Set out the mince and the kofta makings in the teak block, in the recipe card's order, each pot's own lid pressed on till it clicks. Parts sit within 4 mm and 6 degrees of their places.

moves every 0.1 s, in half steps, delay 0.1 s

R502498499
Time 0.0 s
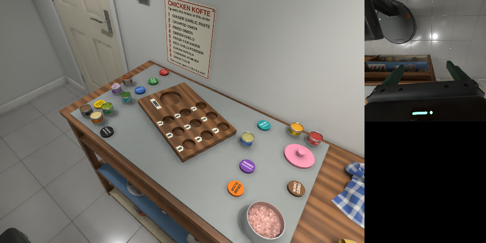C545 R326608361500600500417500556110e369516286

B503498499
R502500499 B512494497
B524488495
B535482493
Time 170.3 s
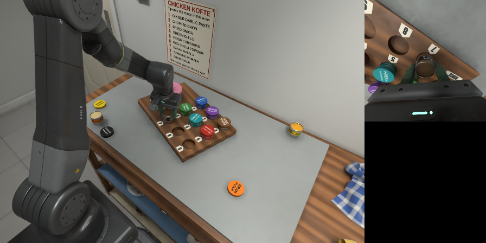C545 R487661416505598517405500532049e448531360

R499514498500500500514
hold
hold
hold
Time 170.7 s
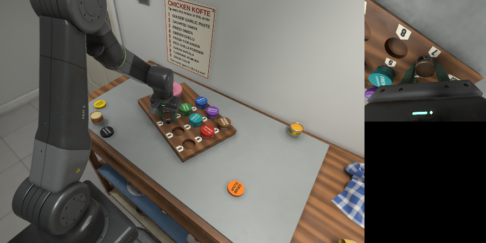C545 R487663416505599516405500532063e449532361

hold
hold
hold
R501476497
R497452497
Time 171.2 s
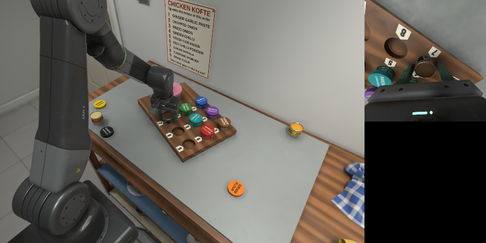C545 R487662416505599516405500532063e448531360

R482428493500498500500
R463418490498496501511
R432436484497494499500
R405468479496492500500
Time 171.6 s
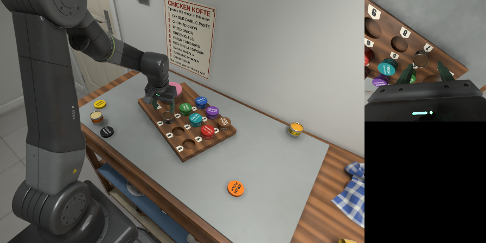C545 R479647414505599516404500530063e441524349

R391498476495490502500
R391514476496490502500
R393526475496490502500
R392530473496490502500
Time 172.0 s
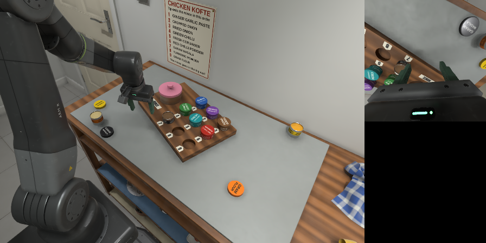C545 R453650409504599512402501522074e431521345

R393532475496490502500
R393534475495490502500
R395536476495492504500
R403538478497492503500
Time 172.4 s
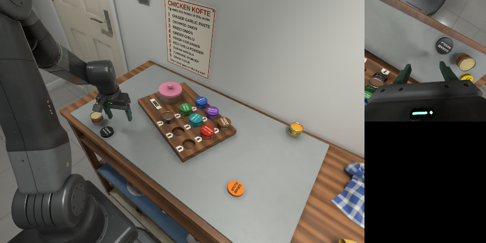C545 R433656405502599510401501516074e422522347

R426536480498492501500
R450530487
R476516495499498503500
R494506496
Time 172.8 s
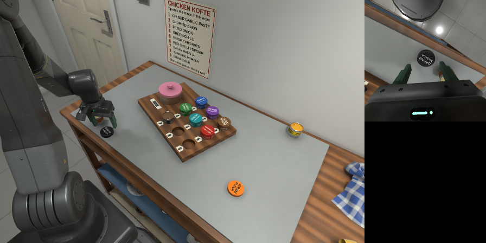C545 R421662402502600509401501512074e415524350

hold
hold
hold
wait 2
R502498499
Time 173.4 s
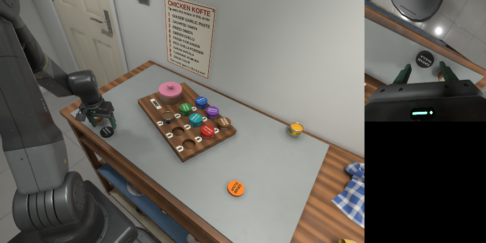C545 R421662402501600509401500512074e416524350

hold
R502500499
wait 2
R501516497
R500532496
R501540497
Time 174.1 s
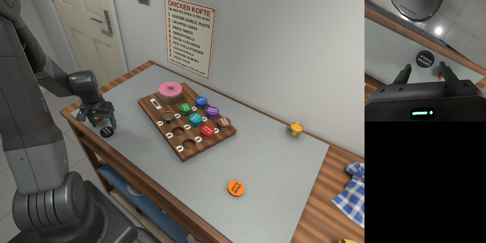C545 R421665402501600509401500512074e415526354

R501534497500500500469
R501522497
R501510497
hold
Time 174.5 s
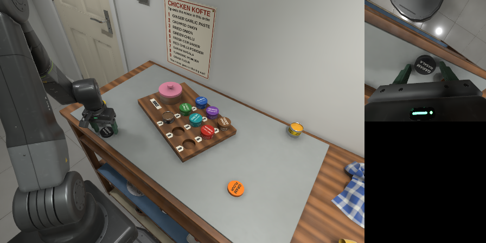C545 R421671402501600508401500512074e413529359

hold
hold
hold
R501494497
R501488497
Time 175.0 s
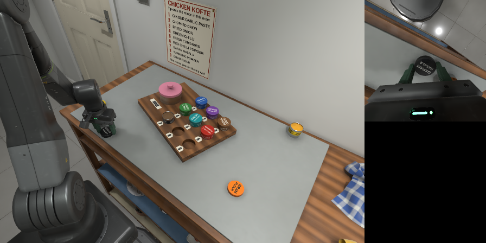C545 R421671402501600508401500512055e414528358

R502478499
R502468499
R501464497
R501466497
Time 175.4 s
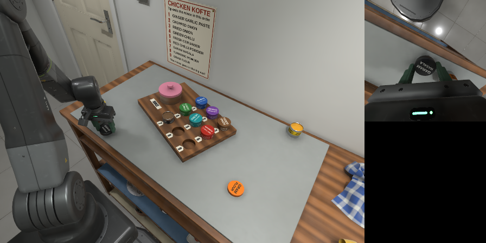C545 R422666402501600509401500512055e415525353

R499478498
hold
hold
R502500499
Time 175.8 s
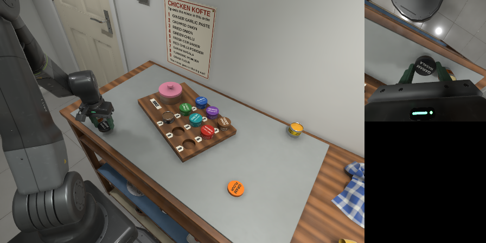C545 R421662402501600508401500512055e415524350

R504496500
R513484501500502500500
R528470505
R559464511500506500500
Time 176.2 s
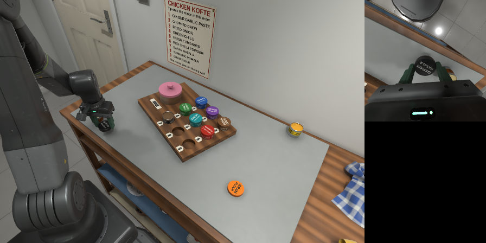C545 R423660402501600508401500513055e418523348

R589466518500508500500
R605474519500510500500
R610482521500510500500
R611486523501510497500
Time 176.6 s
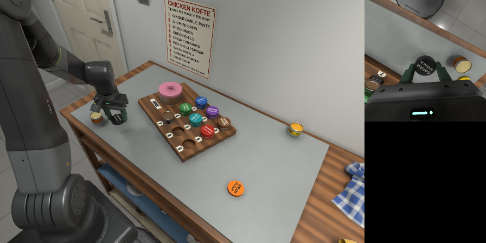C545 R442654406501600508402499519054e427522347

R610488521501510497500
R610490521499510498500
R610490521499510498500
R610494521499510498500
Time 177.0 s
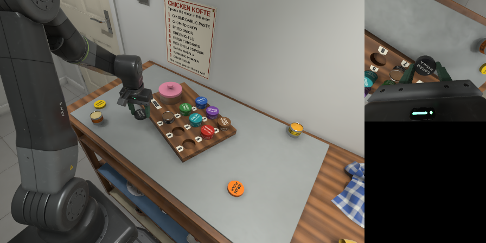C545 R468651412502600508404500526054e438524351

R604498522502508499500
R582504516502506499500
R554508509499506498500
R526506504
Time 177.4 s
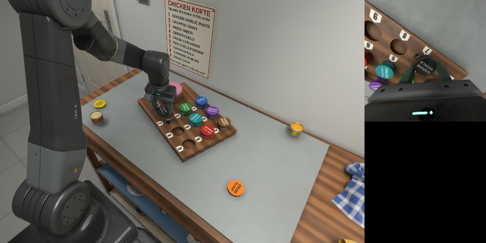C545 R485652415502600508405499531054e446528356

hold
R499498498
hold
hold
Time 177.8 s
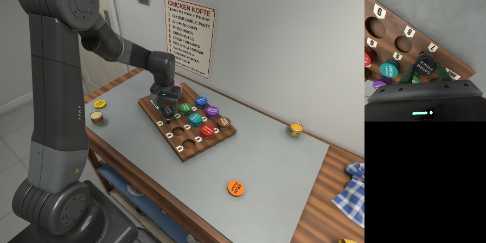C545 R487652415503600508405500532054e447529357

hold
hold
hold
R497498497
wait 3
R500512500
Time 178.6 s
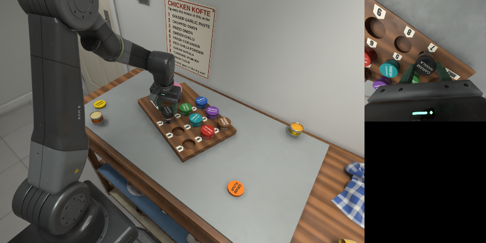C545 R487652415503600508405500532054e447529357

R500524500
R500528500
R498526496
R498524496
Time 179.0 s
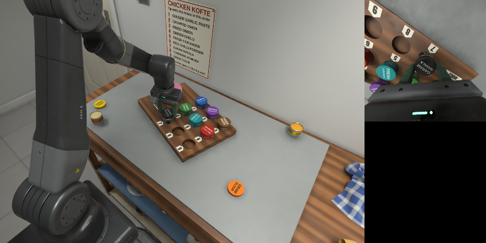C545 R487658416503600508405500532054e448531360

R499520498
R499514498
R499510498
R499500498
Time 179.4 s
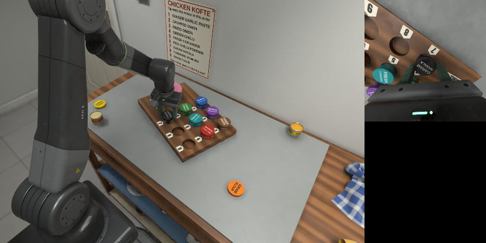C545 R487659416503600508405500532054e448532361

R499490498
R499488498
hold
hold
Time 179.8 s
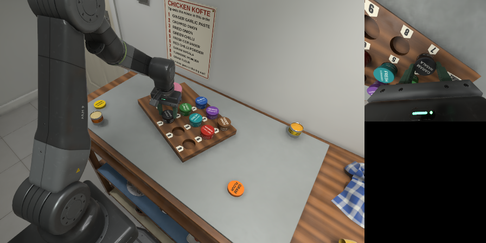C545 R487658416503600508405500532054e448531360

hold
hold
hold
R500496496
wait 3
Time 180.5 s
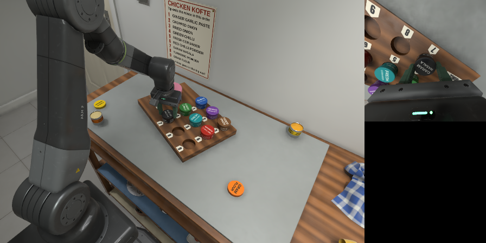C545 R487658415503600508405500532054e448531360

hold
R499506498
R499512498500500500515
hold
hold
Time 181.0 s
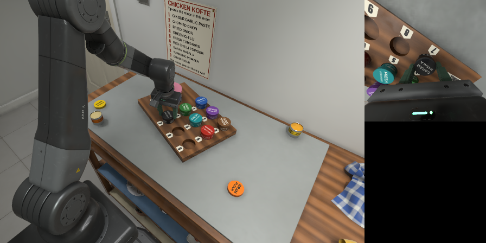C545 R487659415503600508405500532057e448531361

hold
hold
hold
R501478497
R507456497
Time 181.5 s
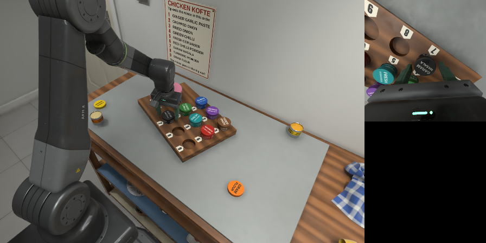C545 R487658415503600508405500532069e448531360

R533440496504506500503
R565438493506512499500
R592452490507516497500
R604472489509518496500
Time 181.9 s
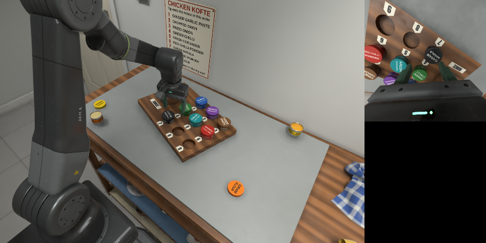C545 R499646414504599511408500539070e451528353

R611490490511518495503
R613498489510518493496
R613502489508520494500
R613504489508520494500
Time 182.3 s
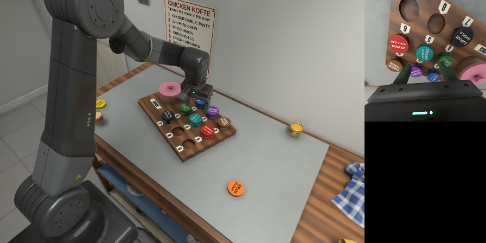C545 R523645412510598517414499551073e462531353

R613504489509518491505
R613504487509518491500
R613504487509520491500
R613504489508520492500
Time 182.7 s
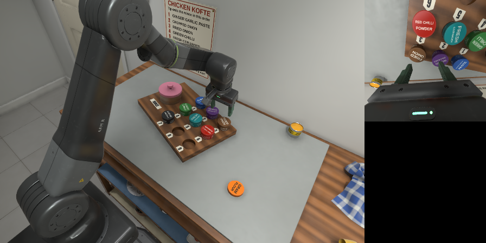C545 R551647409518596522423500564068e474538354

R613504489508520492500
R613504487509520491500
R613504487509518491500
R611502490507518490500
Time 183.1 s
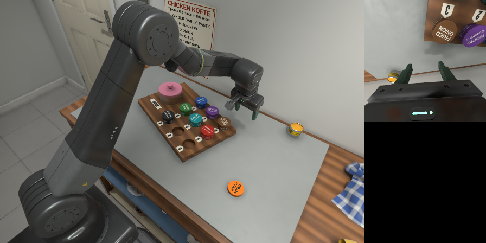C545 R572648407525594524432499573068e486546355

R611504490507520490500
R611504488507520490500
R613504487507520490500
R613504487506518489500
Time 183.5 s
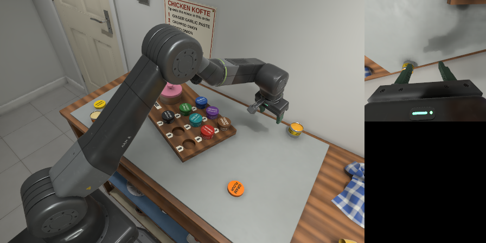C545 R597649405534591524443500582068e499559356

R611506488506518489500
R604510489507518490500
R582514492505514491500
R552514494501510493500
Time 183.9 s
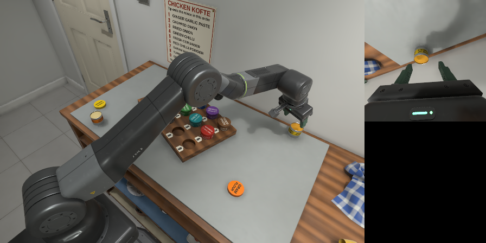C545 R619652402542588523454500589068e510576356

R523506498
hold
R496498500502500499500
hold
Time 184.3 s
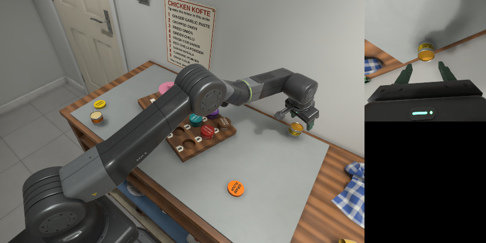C545 R622653402544587522456500590068e512579357

hold
R498498501
hold
R496504502
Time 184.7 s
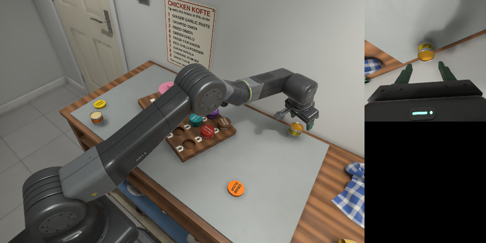C545 R622653402544587522456500590068e512579357

R495514504
R496528506
R498540505
R496542502
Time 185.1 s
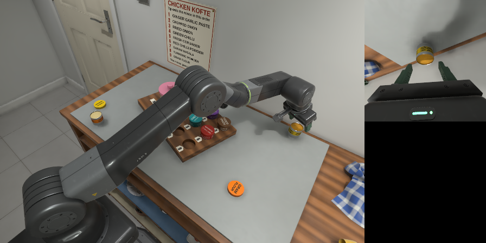C545 R622659403544587522456500590068e513582358

R496534500
R497520499500500500469
R497510499
R497504499
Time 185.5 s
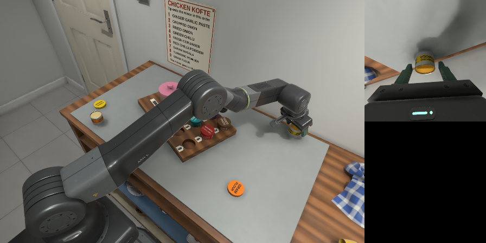C545 R622665403544587522456500590068e513585358

hold
hold
hold
R498494501
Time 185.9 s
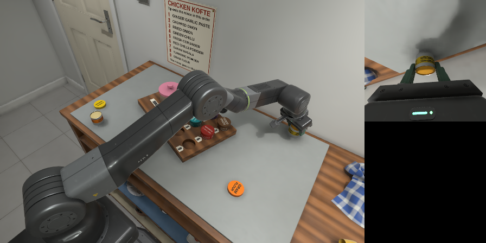C545 R622665403544587522456500590049e513585358

R498490501
R497478499
R496460500
R496448500
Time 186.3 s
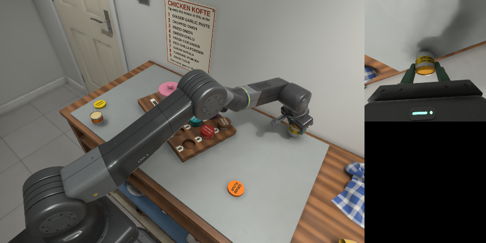C545 R622660403544587522456500590049e513583358

R497444499
R497458499
R497478499
hold
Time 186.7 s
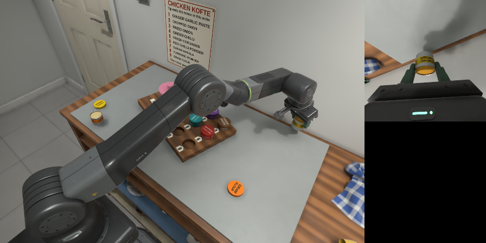C545 R622653403544587522456500590049e512580357

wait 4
R496496502
hold
hold
R496498500
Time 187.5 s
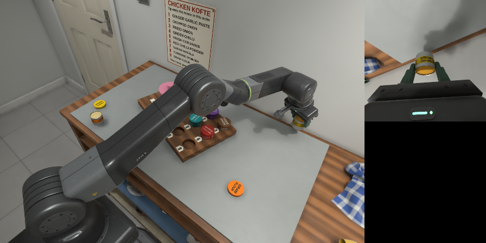C545 R622653403544587522456500590049e512580357

hold
R494496501
R479488498499496498500
R460480498499492498500
R431476498500484500500
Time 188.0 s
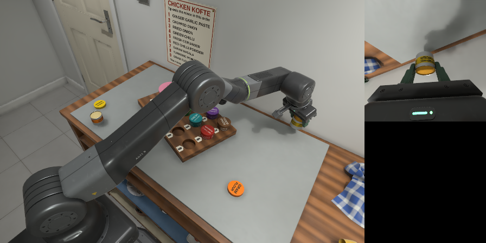C545 R616651403544587524452500588049e509574357

R404480496500478500500
R391484496500476500500
R385488496501476502500
R385492498501474502500
